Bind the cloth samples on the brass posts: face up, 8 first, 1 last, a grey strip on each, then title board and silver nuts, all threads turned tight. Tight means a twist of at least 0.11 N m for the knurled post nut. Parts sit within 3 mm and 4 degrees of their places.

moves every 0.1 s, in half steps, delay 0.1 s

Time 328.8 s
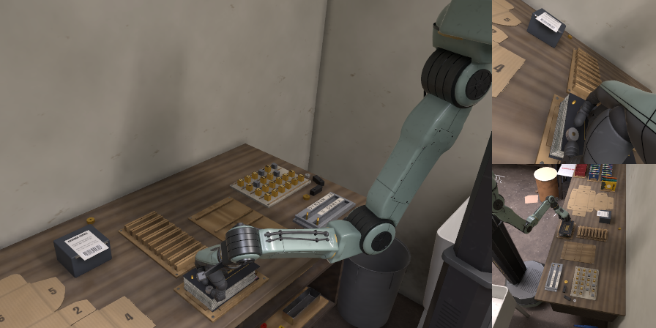C528 R483713462501600500442500581015t522532629i523580631m508553583r487549573e582668472

R498500502498428502500
R498500500498430502500m500500503r500500502
R498500500498432502500
R498500502500436500500
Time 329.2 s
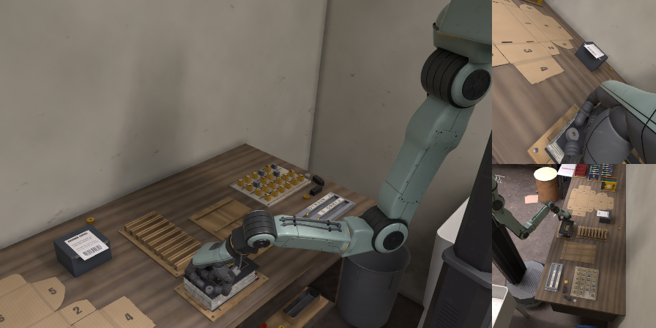C528 R482713463500600500408500539015t522533628i523580631m508552589r487548579e592672479

R498500500500440500500
R498502500498440500500
R498502500498440500500
R498500500498440500500
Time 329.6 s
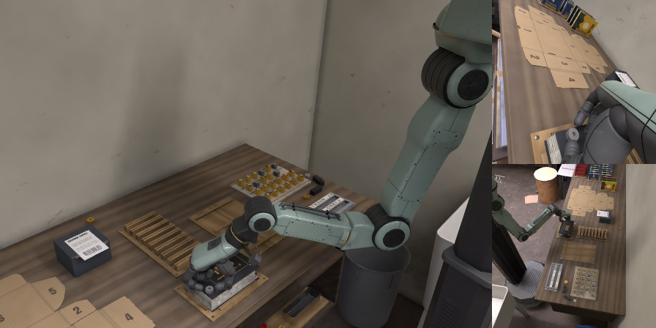C528 R482713462501600501400501492015t522533628i523580631m508552590r487548579e594672483

R498500500498440500500
R498500498498438500500
R498500498498434500500
R498500498500432500500
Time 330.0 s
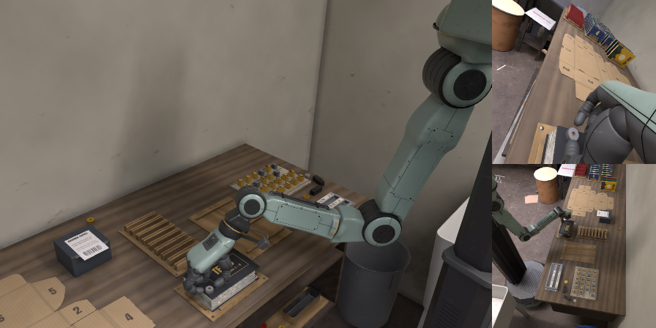C528 R481713462500600500411500454015t522533628i523580631m508552590r487548579e589671485

R498500498500428500500
R500500498500426498500
R500498498500424498500
R500498498500424498500
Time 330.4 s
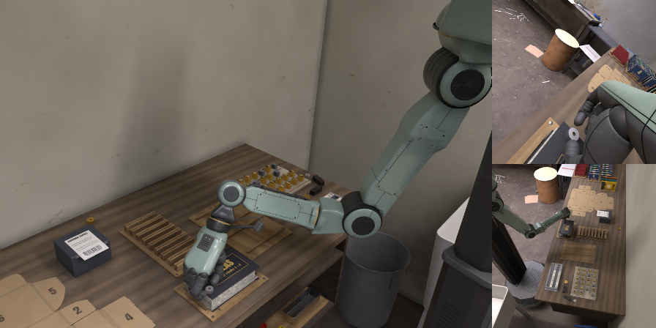C528 R481714462499600500447500415015t522533628i523580631m508552590r487548579e576666488

R500500498500424498500
R500500498500424498500
R500498498500424498500
R502498498500428498500
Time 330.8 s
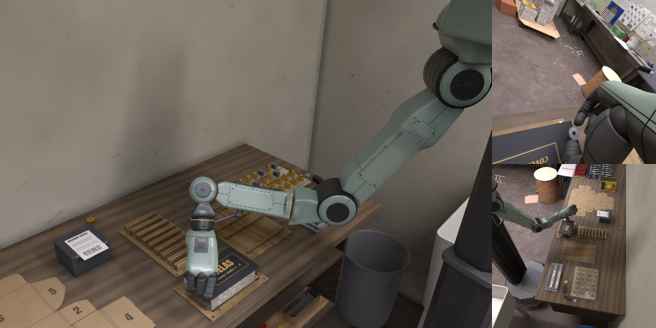C528 R481714461499600500510500400015t522533628i523580631m508552590r487548579e559657488

R502504498500444498500
R502506498500460498500
R502502500500480500500
hold
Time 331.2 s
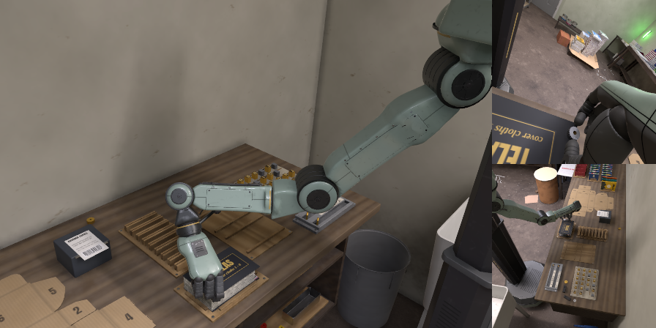C528 R481714461500600499551499414015t522533628i523580631m508552590r487548579e546647486

hold
R500500500
Rt501502501i500498500
Rt500505501i500495500
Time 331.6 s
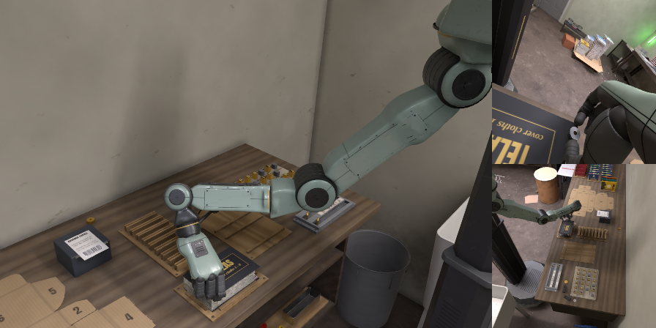C528 R482714461500600499553500415015t522533628i523580631m508552590r487548579e546647486

Rt500504500
Rt500503500i500495500
Ri501495500
Rt501497500i501495500
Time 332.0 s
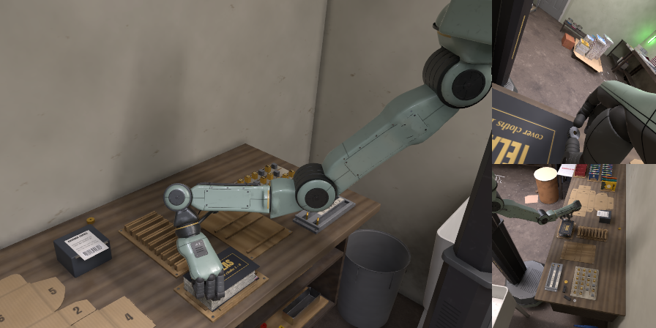C528 R481714461500600500553500415008t522537629i524575631m508552590r487548579e546647486

Rt500498499i500499499
Rt500503498i500497498m500500498r500500499
Rt500508497i501493496m500500496r500500496
Rt501510496i502491495
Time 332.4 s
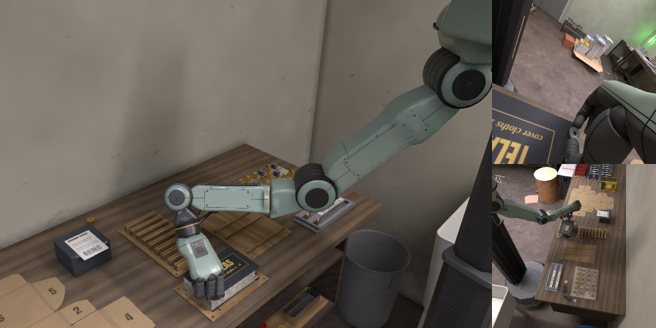C528 R481714461500600500553500415009t522535629i524573631m508552590r487548579e546647486

R500500500500508500500t501508497m500500496r500500496
R500500502502536500500t501509497i502490496m500500496r500500497
R500500502500566500500t501508497m500500496r500500497
R500500504500578500500m500500496r500501497
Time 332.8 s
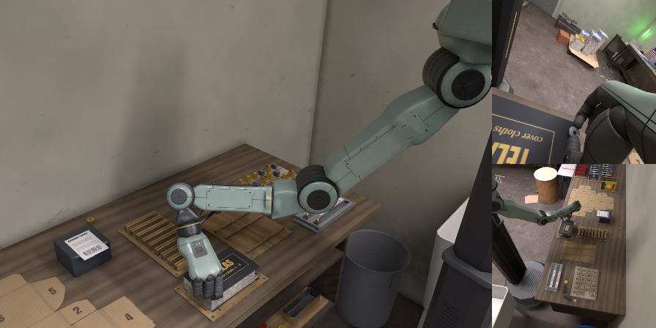C528 R481714461500600500548500412005t522538627i524572630m508553585r487548575e549649486

R500500504500580500500t502508497m500500496r500501497
R500502504500582500500
R500502504500582502500m500500497r500501497
R502502504500580502500
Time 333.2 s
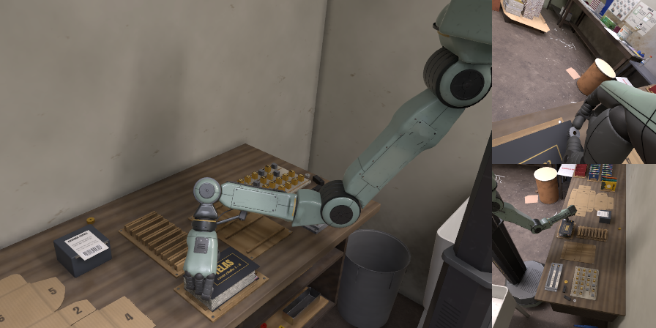C528 R481714461501600501484501401004t521539628i525571630m508553579r487549571e566661489

R502502504500580502500m500501498r500501498
R502502502500576502500
R502502502500572502500t503508497m500501499r500502499
R502502502500568500500
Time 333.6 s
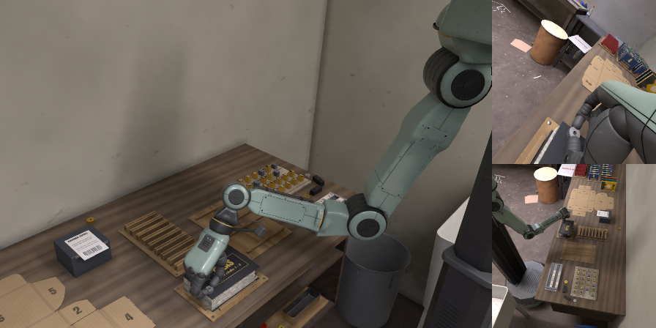C528 R481714462501600500431501427004t521539628i525571630m508553577r487550568e583669487

R502502502500564500500
R502502500500562502500
R502500500502560502500
R502500500502558500500
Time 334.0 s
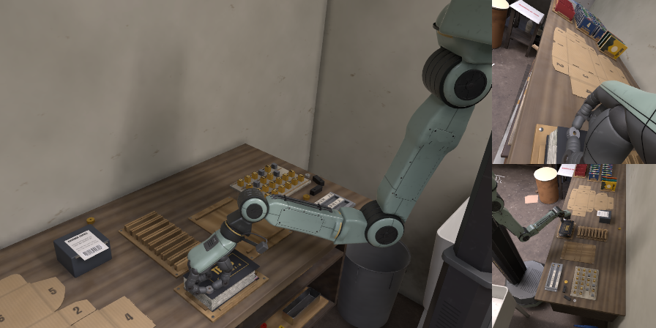C528 R481714462501600499405500469005t522539628i525571630m508554576r487552567e593672484

R502502500502560500500
R502502500500560500500
R504502500500560500500
R502502498502564500500
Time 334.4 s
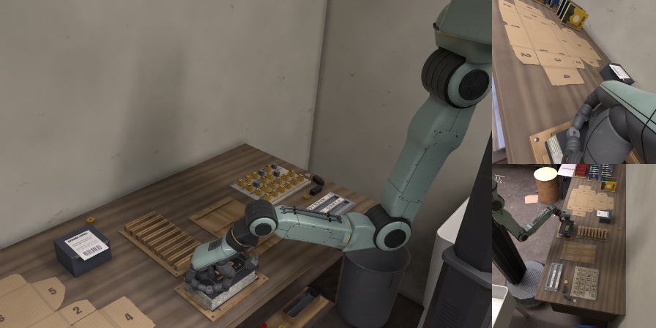C528 R482714463500600499401500514005t522538628i525571630m508554576r487552567e595672482

R502502498502566500500
R502500498500568500500
R502500498500572498500
R502500498502576498500
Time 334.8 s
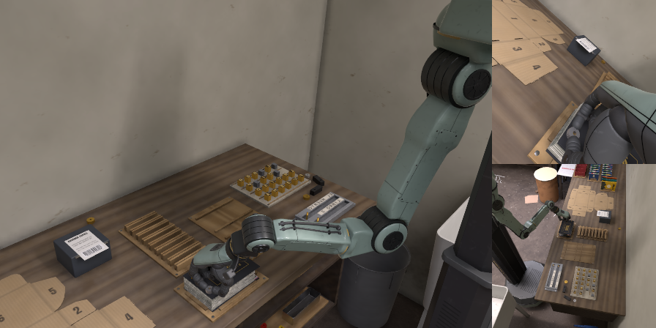C528 R482714463500600499420500560005t522538628i525571630m508554576r487552567e590671477

R502502496502580498500
R502500496500580498500
R500500496500580498500
R500500496500564498500
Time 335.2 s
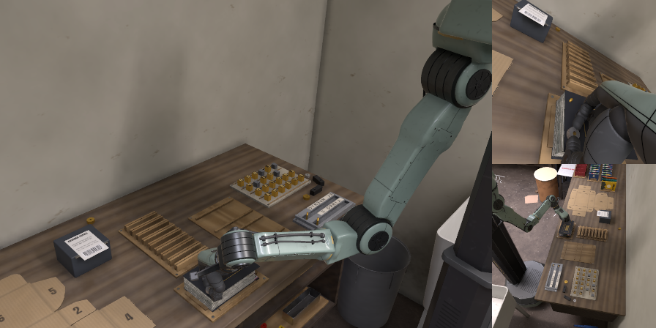C528 R483714462499600500467500594005t522538628i525571630m508554576r487552567e576665469

R500500498500532498500
R500500500500510498500
hold
hold
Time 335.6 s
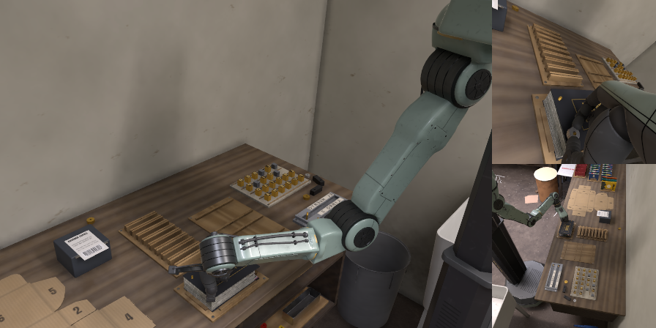C528 R483714462500600500496500600005t522538628i525571630m508554576r487552567e568660465

R500500500500496500500t502505498i501495497
Rt500501500i500499500
R500500500500496500500t500499500i500501500
R500498500500494498500
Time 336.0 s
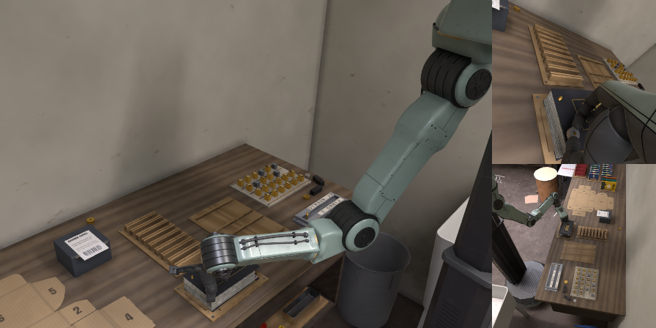C528 R483714462500600500495500600005t522538628i525571630m508554576r487552567e568660465

R500496500t500499500i500501500
R500496500500490500500t500499500
R500498502500464500500t500495500i499504499
R500500502500438500500t501494500i499509499m500499506r500498505
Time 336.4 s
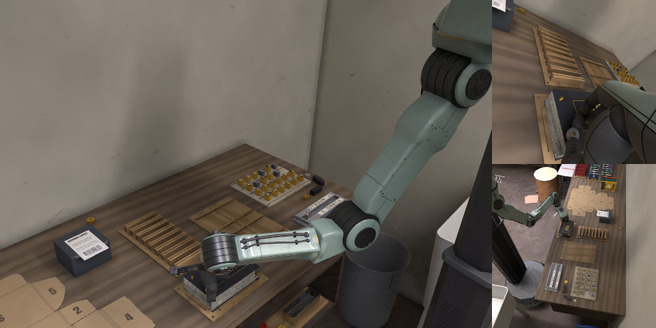C528 R483714462501600500490500599008t522537628i525573631m508554576r487552567e569661466

R500500502498426502500t501497500i499508499m500498509r500497508
R500500502498424502500i499504500m500498509r500497508
R498500502500424502500m500500507r500499506
R498500502500424502500i500499500m500501505r500499504
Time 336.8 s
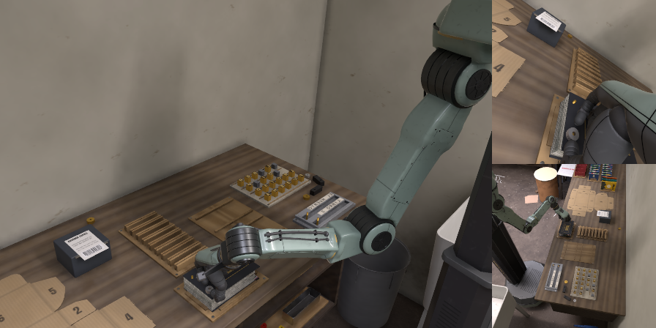C528 R483714462501600500442501581015t523532628i523581630m508552584r487549575e582668472

R498500502500428500500i500499500r500500503
R498500502500430502500r500500502
R498500500498434502500
R498500500498438502500
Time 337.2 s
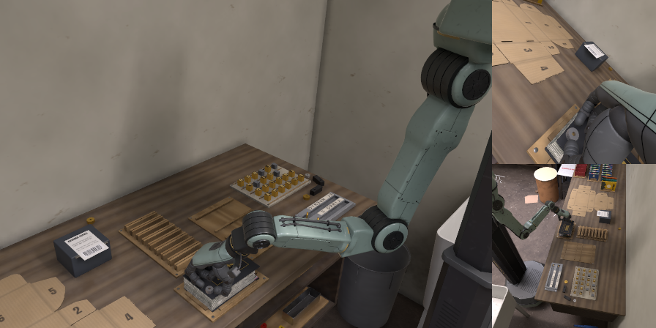C528 R482714463501600501408500538015t523532628i523580630m508553589r487549579e592672479

R496500500498438500500
R498500500498440500500
R498500500498440500500
R498500500498440500500
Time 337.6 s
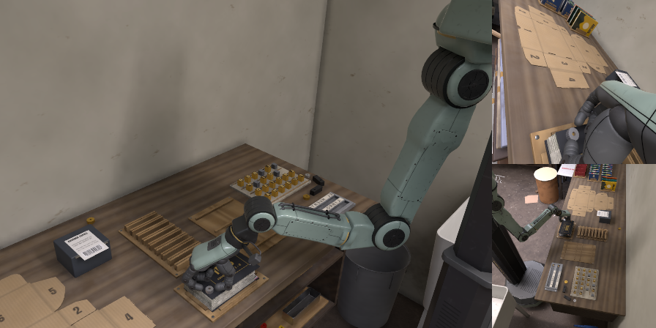C528 R482714463501600501400501498015t523532628i523580630m508553589r487549579e594672483

R498500500498440500500
R498500498500438500500
R498500498500434500500
R498500498498432500500
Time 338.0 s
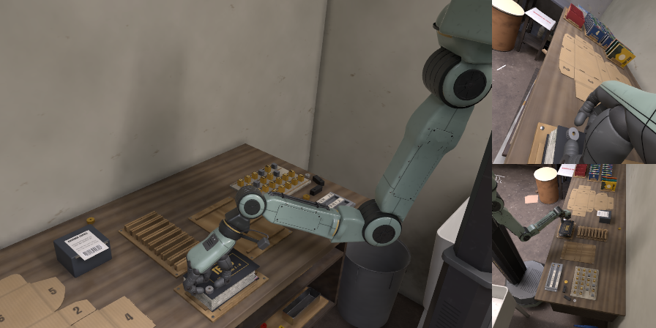C528 R481714462500600501414500448015t523532628i523580630m508553589r487549579e589671485

R498500500498428500500
R500500500500424498500
R500500498500424498500
R498500496500424498500
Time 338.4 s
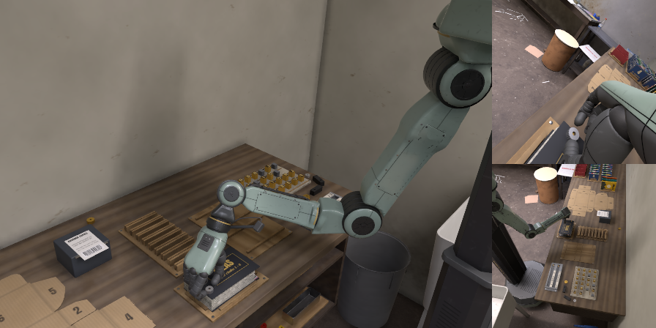C528 R481714462500600500454500411015t523532628i523580630m508553589r487549579e576666488

R500498496500424498500
R500498498500424498500
R502500498500424498500
R502500498500428498500
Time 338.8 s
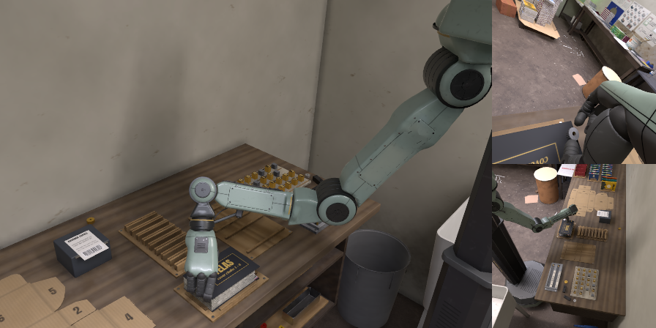C528 R481714461500600500510500400015t523532628i523580630m508553589r487549579e559657488

R502502498500442500500
R500504498500460500500
R502504500502480498500
hold
